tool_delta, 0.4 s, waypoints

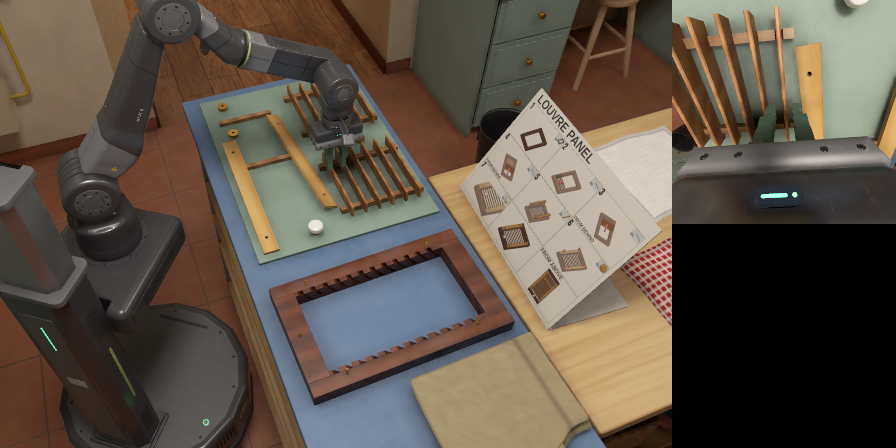R 5 1040 1066, 0 100 0, -93 -1 -36, 22. Base. Camera 2001, 0 76 65, 100 0 0

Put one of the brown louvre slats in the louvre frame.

R502501533 B500500500
